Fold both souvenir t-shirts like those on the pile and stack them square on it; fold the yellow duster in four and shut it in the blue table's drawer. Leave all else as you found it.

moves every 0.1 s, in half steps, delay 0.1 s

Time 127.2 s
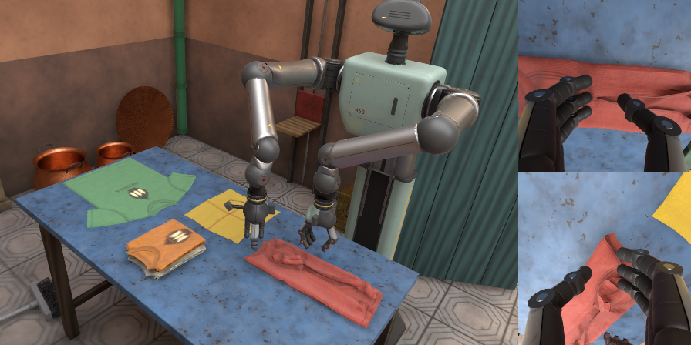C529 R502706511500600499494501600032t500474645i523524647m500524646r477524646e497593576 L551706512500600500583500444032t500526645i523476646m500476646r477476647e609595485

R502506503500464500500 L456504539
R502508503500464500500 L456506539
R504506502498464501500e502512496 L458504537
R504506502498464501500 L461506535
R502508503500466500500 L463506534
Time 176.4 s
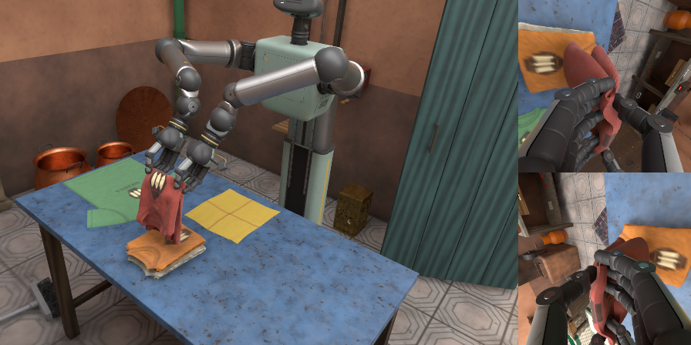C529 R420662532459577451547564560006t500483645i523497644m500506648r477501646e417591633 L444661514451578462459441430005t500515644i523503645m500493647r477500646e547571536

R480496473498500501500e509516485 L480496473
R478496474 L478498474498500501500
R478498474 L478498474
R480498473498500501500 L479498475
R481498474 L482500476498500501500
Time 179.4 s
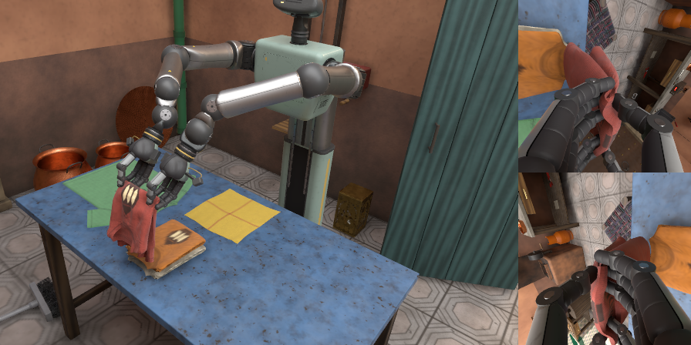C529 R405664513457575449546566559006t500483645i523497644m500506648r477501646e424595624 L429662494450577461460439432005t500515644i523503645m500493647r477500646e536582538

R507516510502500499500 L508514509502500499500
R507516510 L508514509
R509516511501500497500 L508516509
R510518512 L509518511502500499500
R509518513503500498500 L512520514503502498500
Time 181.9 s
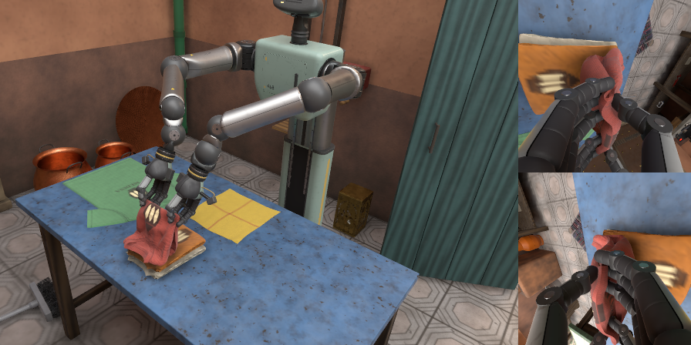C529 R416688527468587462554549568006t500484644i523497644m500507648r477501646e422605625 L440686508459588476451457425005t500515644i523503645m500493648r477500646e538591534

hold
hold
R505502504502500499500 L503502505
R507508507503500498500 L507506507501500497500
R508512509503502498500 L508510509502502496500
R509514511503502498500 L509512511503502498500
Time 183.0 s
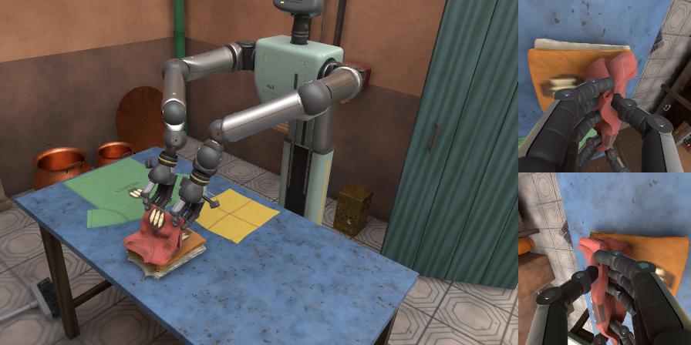C529 R419694530471590467556544570005t500484644i523497644m500507648r477501646e424608624 L443692511462591481448462423005t500515644i523503645m500493648r477500646e538594534

R513522516507500496500 L513520516507502496500e489508505
R514522515507500496500 L514520515507502496500
R513520516506500494500 L514520515507500496500
R513520516506500494500 L515522516507500496500
R511522517505500497500 L513520516506502494500
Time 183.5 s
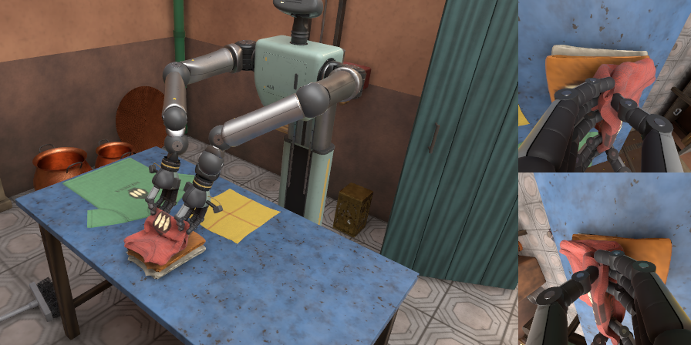C529 R423700534476593472558537573005t500484644i523497644m500507649r477501646e424611624 L447698515466593486446469422005t500515644i523503645m500493648r477500646e537595534

R513522516505500497500 L513520516504502495500
R513520516507500496500 L513520516505502497500
R513518516507500496500 L513520516507502496500
R513518516504500495500 L513518516507502496500
R513518516504500495500 L513516516504500495500
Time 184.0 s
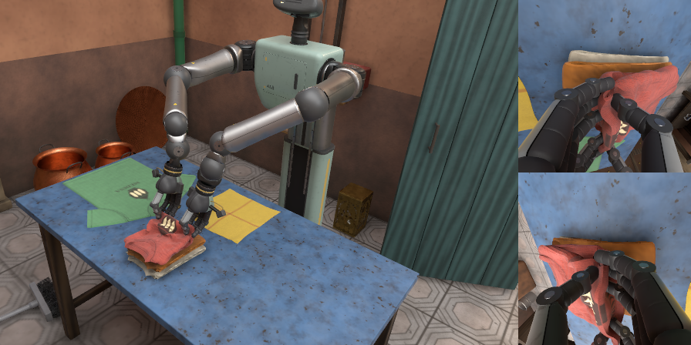C529 R426706538480595477559530575005t500484644i523497644m500507649r477501646e425614623 L450705518470595492443475422005t500515644i523503645m500493648r477500646e537599534

R510516515505500497500 L512514514504500495500
R509514513505500497500 L512514514505502497500
R510512512505502497500 L510512512503502498500
R509510511 L509510511503500498500
R507508510503500498500 L508508509503500498500
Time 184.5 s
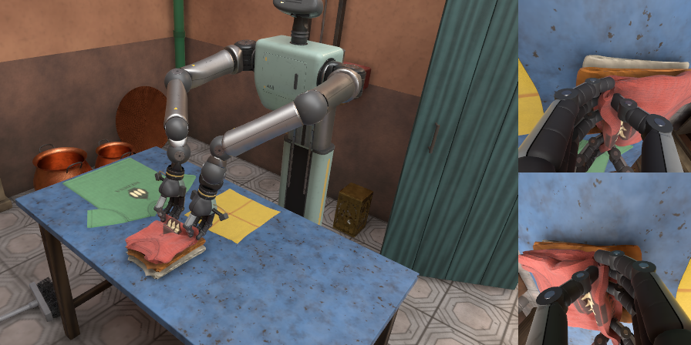C529 R429711541483597482560525576005t500484644i523497644m500507649r477501646e426616623 L453709522473596496441481421005t500515644i523503645m500493648r477500646e537601534

R504504509 L504504507
hold
hold
hold
R503500505498500501500 L505498504498500501500
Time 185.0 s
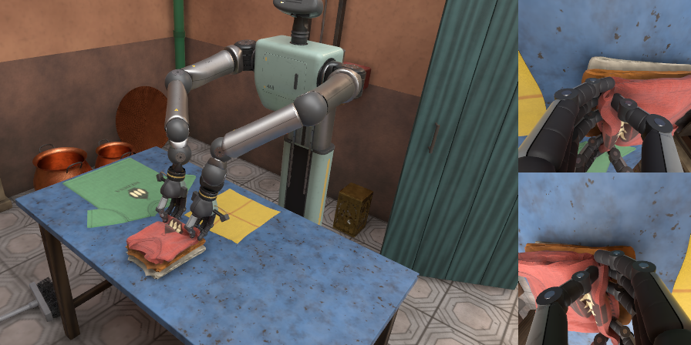C529 R430712542484597483561523576005t500484644i523497644m500507649r477501646e426617623 L453710523474597498441482421005t500515644i523503645m500493648r477500646e537602534

R504500507497500502500 L507500507497500502500
R505500508497500502500 L505500508497500502500
R505500508497500502500 L505500508497498502500
hold
hold
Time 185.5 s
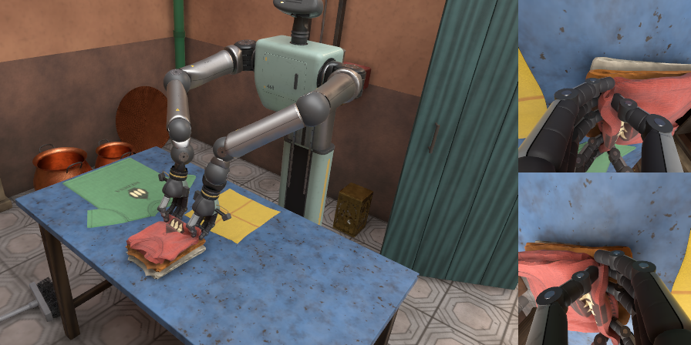C529 R430713543483597481560526576005t500484644i523497644m500507649r477501646e424617625 L455711524472596495442479421005t500515644i523503645m500493648r477500646e538601533

hold
hold
R502498503498500501500 L502498503498500501500
R503496505497500502500t500505498i500507502m500496497r500503500 L502496503497500502500t500496498i500495500m500503497r500497499
R503496505497500502500t500494500i500516502m500510498r500516501 L505496504t500506500i500485501m500489499r500485500
R503498505497500502500t500487501i500529502m500516498r500525501 L504496507498500501500t500514501i500473502m500482499r500480500
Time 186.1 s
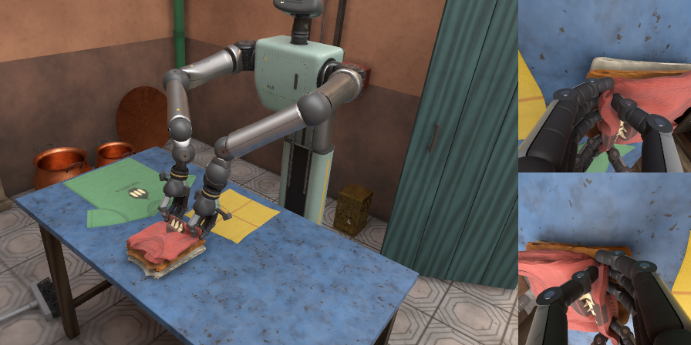C529 R431712543482596479560528575007t500484644i523500645m500508648r477504646e424617626 L455710524471596494443478421006t500515644i523500645m500491647r477497646e539601533

R504498507t500485501i500523501m500515498r500521500 L503496505497500502500t500515501i500476501m500483499r500476500
R504496507498500501500i500517501m500514500r500514500 L503496505t500512501i500482501m500487500r500483501
R505496508t500494500 L507498507t500506501i500491500m500494500r500491501
R509496511t500498500m500505500 L509496511t500502500
R512496514i500501500r500501500 L512496514r500499500
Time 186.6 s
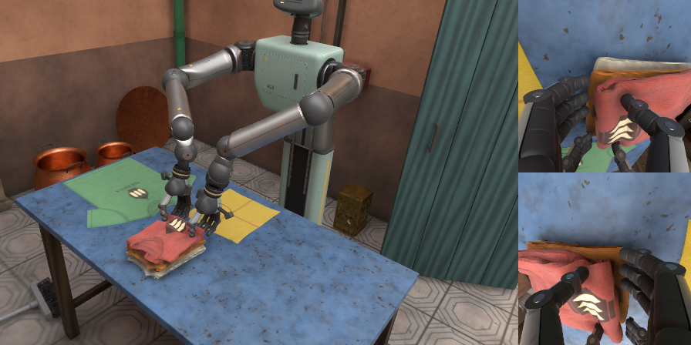C529 R432712545481595478559530575040t500470645i523527647m500527647r477528647e422617627 L456710526471595492443476422040t500530645i523473647m500472646r477473647e541601532

R514496517 L512496518
R515496519e497494502 L515496519
R516496521 L516494521
R516496521 L516494521
R516496521 L515496519
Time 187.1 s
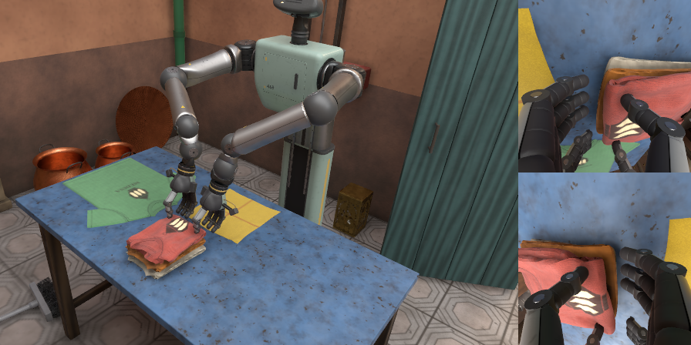C529 R435711549480595477559530575041t500470645i523528647m500528646r477528647e420616629 L459709530470595492443476422040t500530645i523472647m500472646r477472647e543600531

R515496519 L515496519
R515494519502500499500 L515494519502500499500
R513494520 L514492517
R513492520503500498500 L515492519502500499500e500492500
R516492521 L516492521503502498500
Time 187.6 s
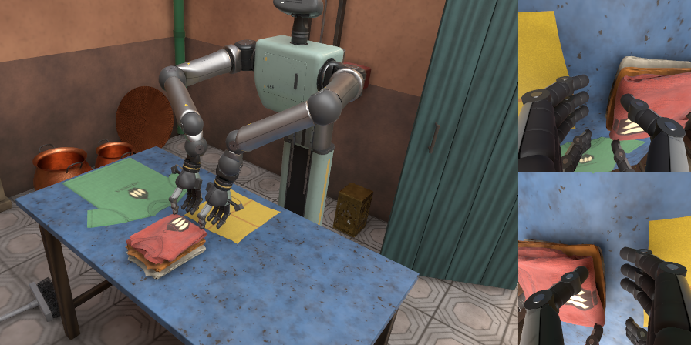C529 R439710554481596478560529575041t500470645i523528647m500528646r477528647e419616631 L463708535471595493443477421040t500530645i523472647m500472646r477472647e546598530

R515490519503500498500 L518490520
R508490519 L517490511501500497500
R499488517501500497500 L515488505
R494488520501500497500 L517488501501500497500
R494484523501500497500 L522486500501500497500
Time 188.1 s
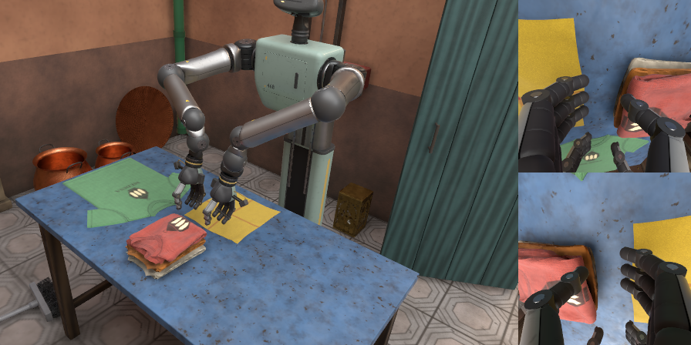C529 R441708559483597480560526575041t500470645i523528647m500528646r477528647e417615633 L467706538473596494442479421040t500530645i523472647m500472646r477472647e548596529

R493480526501500494500e483482518 L523484499499500496500
R492480527501500494500e482470519 L526482500
R491480530501500494500 L528482499498500497500
R491478530501500494500 L529482500498500497500
R489478531501500494500 L529482500499500496500
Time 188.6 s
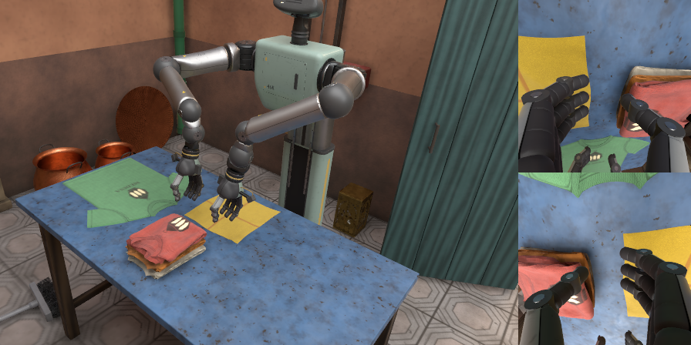C529 R438703566488597481561523576041t500470645i523528647m500528646r477528647e412610639 L474702537476597494441480422040t500530645i523472647m500472646r477472647e553592528

R489480531501500494500 L528480499499500496500
R491480530 L527482501499500496500e510478501
R493480529499498496500 L526482500499500496500e510480501
R493482526501498494500e488486525 L526482500499500496500
R492484524502500496500e490478518 L523486499
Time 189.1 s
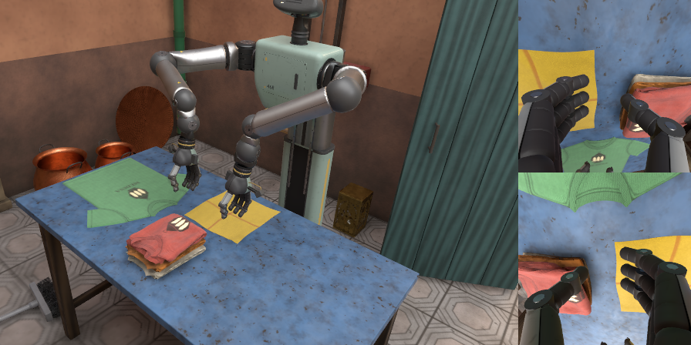C529 R435698573492598481562519576041t500470645i523528647m500528646r477528647e407607648 L482697537480598493441482422040t500530645i523472647m500472646r477472647e557587528

R494486520501500497500e493476514 L519488500499500498500
R497488517501500497500e494484513 L517490501499500498500
R498490508e496490508 L510492501499500498500
R501498504 L504498502
hold
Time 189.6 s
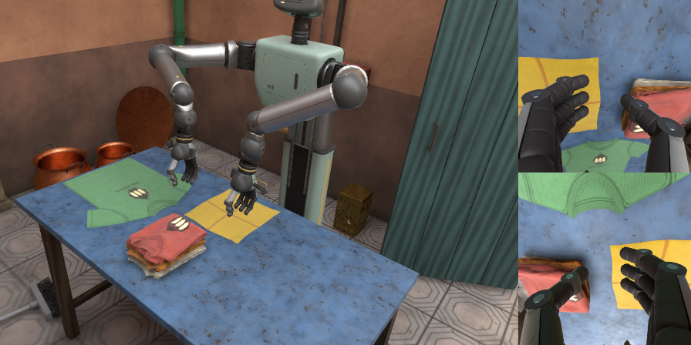C529 R434695577494598482562518576041t500470645i523528647m500528646r477528647e405602653 L486695536481598493440483422040t500530645i523472647m500472646r477472647e561585527

hold
hold
B500496500
B499487500
B498477500
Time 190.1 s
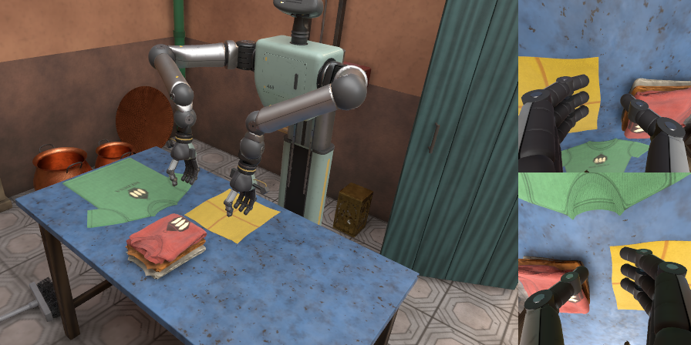C529 R434695578494598482562517576041t500470645i523528647m500528646r477528647e405602653 L485695537481598493440483422040t500530645i523472647m500472646r477472647e560585528

B497468500
B497460500
B497453500
B496446500
B495441501
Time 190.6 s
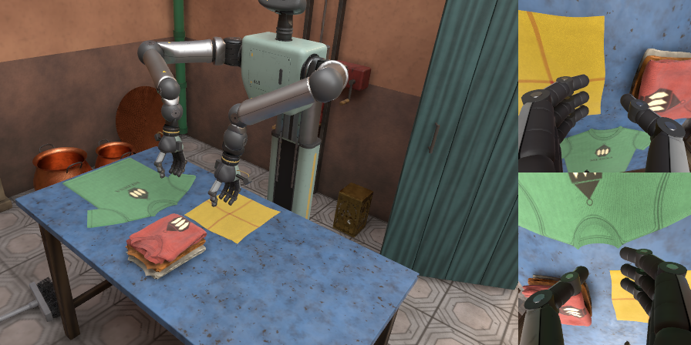C529 R418695592494598482562518576041t500470645i523528647m500528646r477528647e391602666 L469695552481598493440483422040t500530645i523472647m500472646r477472647e546585541

B495437501
B495434500
B495432499
B495431500
B495432500
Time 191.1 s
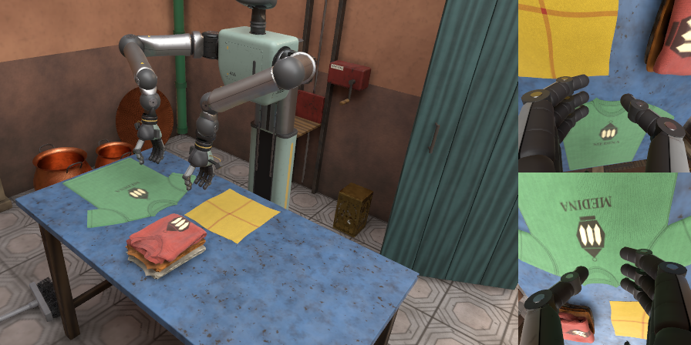C529 R392695617494598482562518576041t500470645i523528647m500528646r477528647e365602690 L443695576481598493440483422040t500530645i523472647m500472646r477472647e521585564

B495435500
B496439500
B496444500
B497449500
B497457501
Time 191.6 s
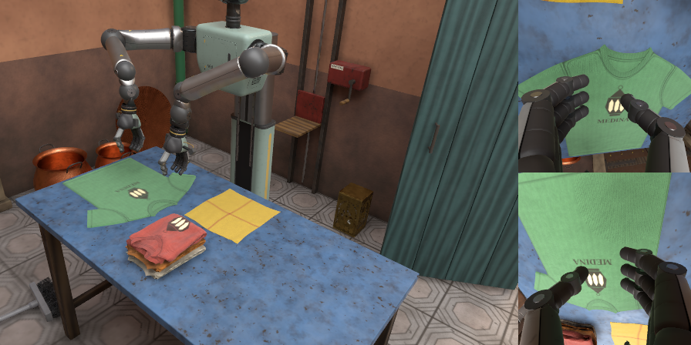C529 R366696640495598482562517576041t500470645i523528647m500528646r477528647e340602713 L417695599482598492440483422040t500530645i523472647m500472646r477472647e495585588

B497465500
B497473500
B499483500
B500492500
hold
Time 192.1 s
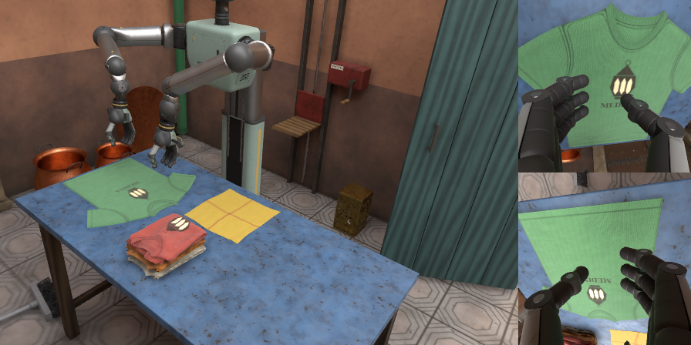C529 R355695650495598482562518576041t500470645i523528647m500528646r477528647e327602725 L407695610482598492440483422040t500530645i523472647m500472646r477472647e483585600

hold
hold
hold
hold
hold
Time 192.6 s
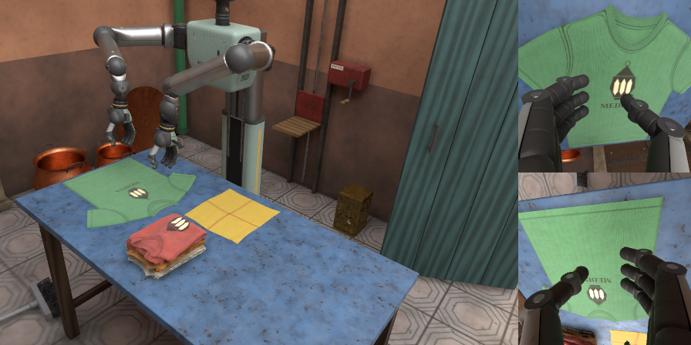C529 R356695650494598482562517576041t500470645i523528647m500528646r477528647e326602725 L407695609481598493440483422040t500530645i523472647m500472646r477472647e482585600

hold
hold
hold
R501504502e501508497 L501504502e497508499
R501520502e501522497 L501518502e497524499
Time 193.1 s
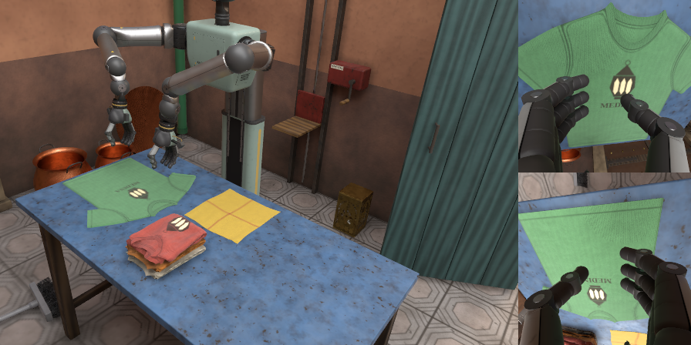C529 R355695650494598482562517576041t500470645i523528647m500528646r477528647e326602726 L407695609481598493440483422040t500530645i523472647m500472646r477472647e482585600

R501536502e501536497 L501536502e496538501
R501546502e501546497 L501548502e496548501
R501548502e501550497 L501550502e496550501
R501544502e501548497 L501544502e497548499
R501534502e501540497 L501532502e500540500
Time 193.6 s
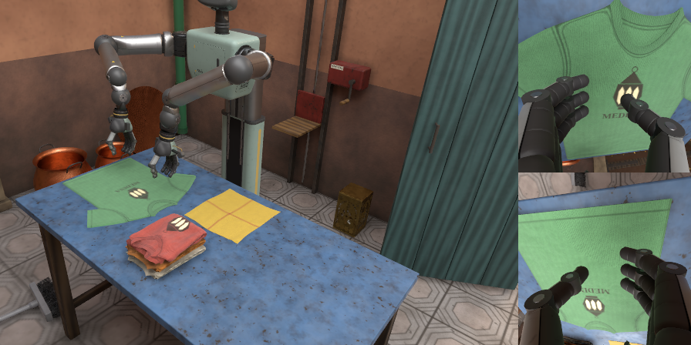C529 R355707650494598482562517576041t500470645i523528647m500528646r477528647e326612725 L407707609481598493440483422040t500530645i523472647m500472646r477472647e482595600

R501516502e501524497 L501516502e501524502
hold
hold
hold
hold
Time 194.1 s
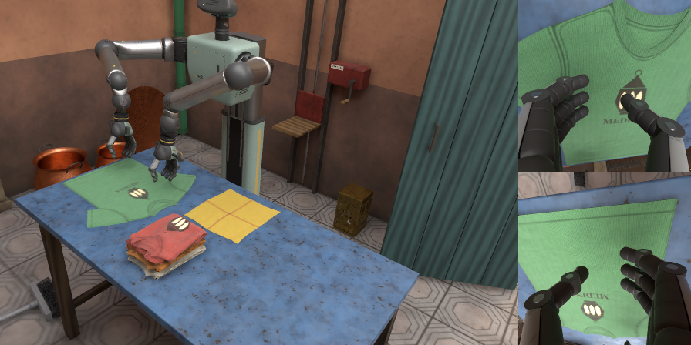C529 R355710650494598482562518576041t500470645i523528647m500528646r477528647e326617726 L407710609481598493440483422040t500530645i523472647m500472646r477472647e482600601

R492500498i500499500r500499500 L502500492i500501500r500501500
R481498496502500499500r500499500 L504498481501500497500t500497500i500503500m500503500r500503500
R475498495503500498500t500504500i500497500m500498500r500498500 L504498473i500502500m500502500r500502500
R472498494t500501500i500498500m500499500 L502498470502500496500t500499500m500501500
R467500490503500501500t500501500r500499500 L501500466t500499500i500501500r500501500
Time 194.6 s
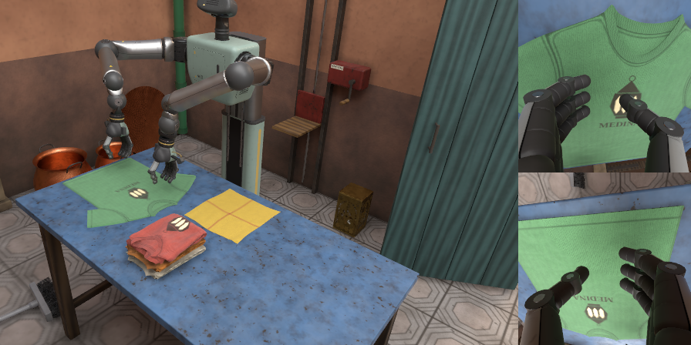C529 R351710649495599484562516577039t500471645i523526647m500528646r477527647e326617726 L407710605483598493440484422036t500528645i523474647m500474646r477474647e483600600

R465500490504500499500t500506498i500496499m500497499r500496499 L500500464502500496500t500495499i500503499m500503499r500504499
R463498488503500498500t500501500i500499500m500499500r500499500 L501500461502500496500t500499500i500501500m500501500r500501500
R462498486503500498500t500502500i500499500 L498498461502502496500t500497500i500502500m500502500r500501500
R462500486503500498500t500499501i500501501m500499501 L497498459501502494500t500501501i500499501m500500501r500499501
R464500485506500498500i500501500 L497500459501500494500r500499500
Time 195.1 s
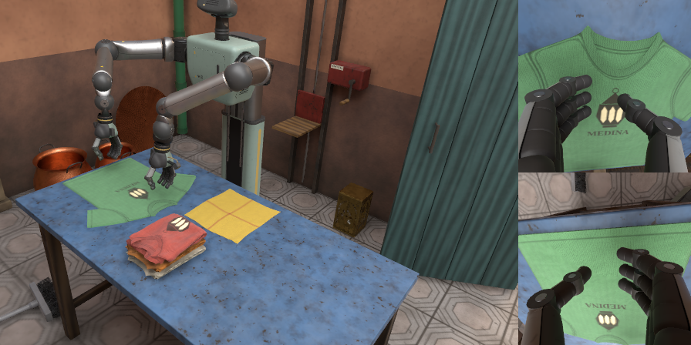C529 R341711645497599487563512577035t500474644i523524647m500526646r477525646e327617724 L407710594487599496439489422032t500525644i523476646m500476646r477476646e481601601

R463502484506500498500 L495502460502500496500i500499500
R465500480503500498500m500499500 L493502459502500496500e477522501
R470502479503500498500 L492500462501500494500e469524504
R471502478504498499500 L489502464501500494500
R473504477504498499500 L485502467502500496500
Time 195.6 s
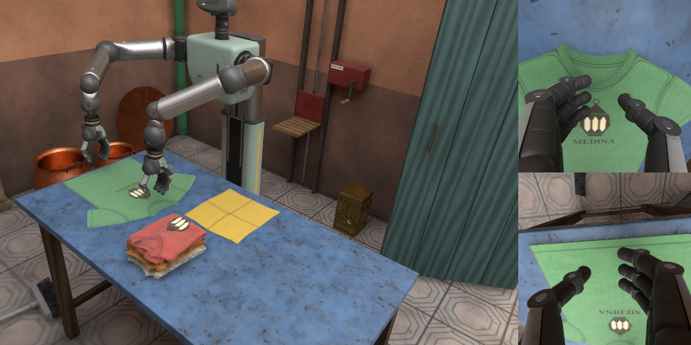C529 R331712640500600492563506578035t500473645i523525647m500525647r477525646e330616718 L405711582492600498438493422034t500527645i523475647m500475647r477475646e476604601

R476502475504500499500 L485500467502500496500
R481506474504500499500 L486504471501500494500
R484508475504500499500 L484508475501500494500
R485512477504500499500 L483510478501500494500e445538522
R486516478504500499500 L484514479501500494500
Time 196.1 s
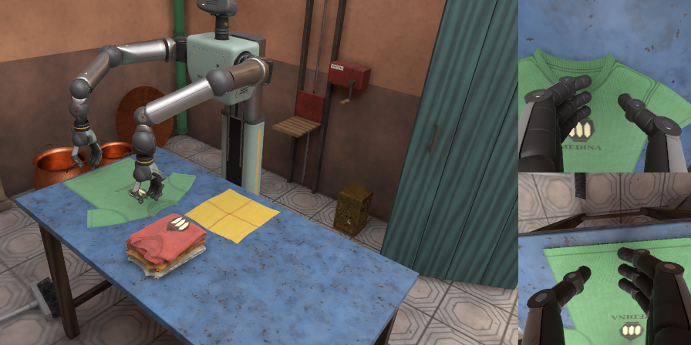C529 R325714633501600497562502578035t500473645i523525647m500525647r477525646e337618706 L400712574497600500438498422034t500527645i523475647m500475647r477475646e465608605

R488518482506500501500 L487518480502500496500
R489516483 L490516481501500497500
R491516487503500501500 L491514487501500497500e448544527
R493510490 L493512490
R499502496 L498506497499500498500
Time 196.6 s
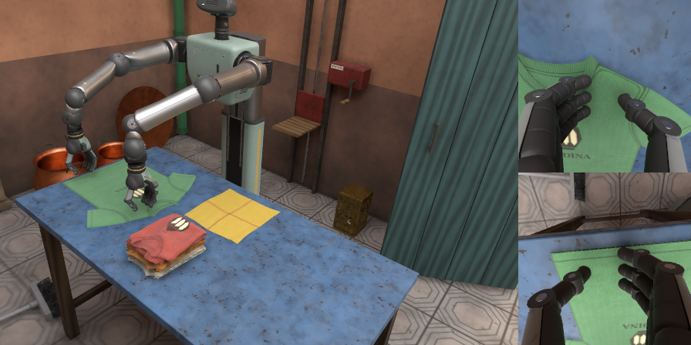C529 R321719627501600501562498578035t500473645i523525647m500525647r477525646e349623693 L396717568500600502438502422034t500527645i523475647m500475647r477475646e453617610

hold
hold
hold
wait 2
R504498507
R504498509 L503498505
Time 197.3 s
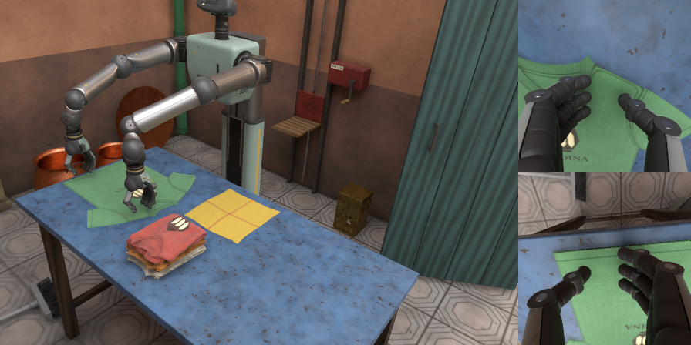C529 R321719627501600501562499578035t500473645i523525647m500525647r477525646e352624690 L396718567501600501438502422034t500527645i523475647m500475647r477475646e450619612

R504498509
hold
hold
R504500507 L504502502
R504504507502500499500 L502504503
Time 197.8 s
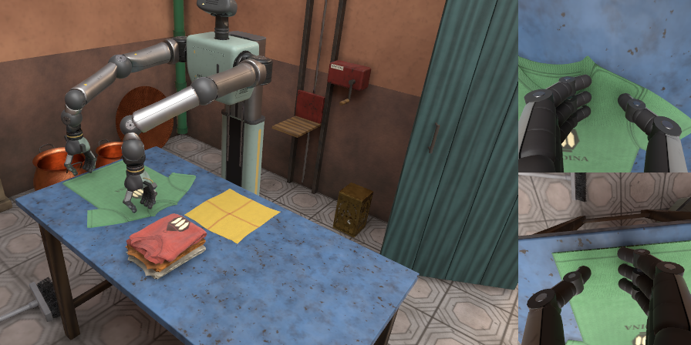C529 R321719627501600501562499578035t500473645i523525647m500525647r477525646e351624691 L396718567501600501438502422034t500527645i523475647m500475647r477475646e450619612

R504506507 L502506503
R506506506 L501506502502500499500
R505508508 L501508502
R505510508502500499500e518512488 L501510504
R503512508 L503512505
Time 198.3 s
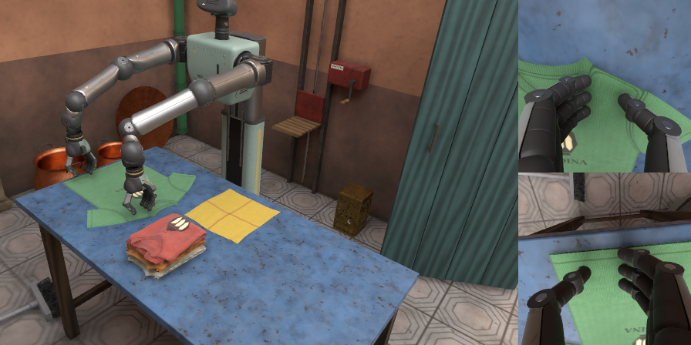C529 R321721627502600502562498578035t500473645i523525647m500525647r477525646e353626690 L395720567502600502438503422034t500527645i523475647m500475647r477475646e448622614

R505510504 L502510503500500500500
R504510507 L504508502
R504510507 L503510505
R503508508 L504508507
R504506507 L506508506
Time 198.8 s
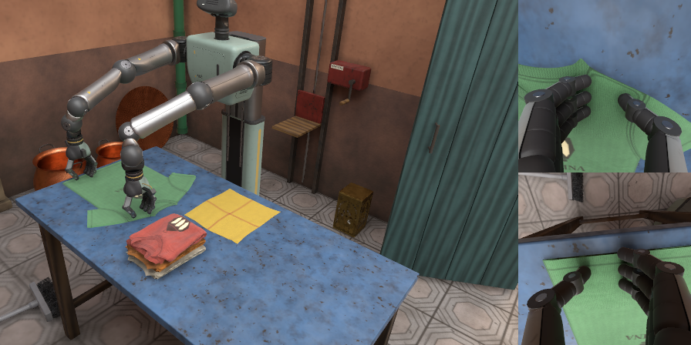C529 R321725627502600503562497578035t500473645i523525647m500525647r477525646e356629688 L395723567502600502438503422033t500526645i523475647m500475647r477475646e446625616

L506508506502500499500t500501500
hold
hold
R504502507502500499500 Lt500502501
Lm500500499
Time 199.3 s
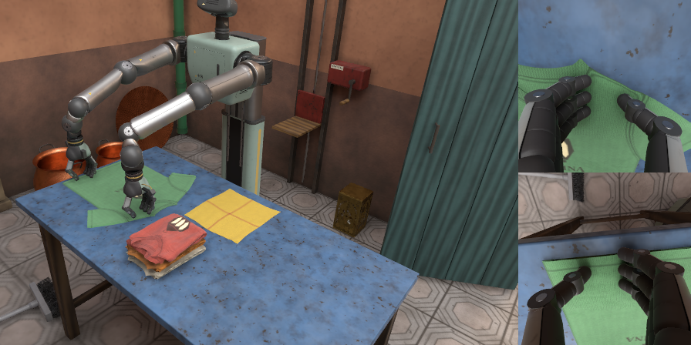C529 R321725627502600502562497578034t500474645i523525647m500525647r477525646e357629687 L395723566502600502438503422033t500525644i523475647m500475647r477475646e445626617

Lt500503501
Rt500501500i500498500m500498500r500499500 Lt500501501i500502500m500502500r500501500
Rt500505500i500495500m500494500r500495500 Lt500497501i500505500m500504500r500505500
hold
Ri500495500m500494500r500495500 Lt500496500i500505500m500505500r500505500
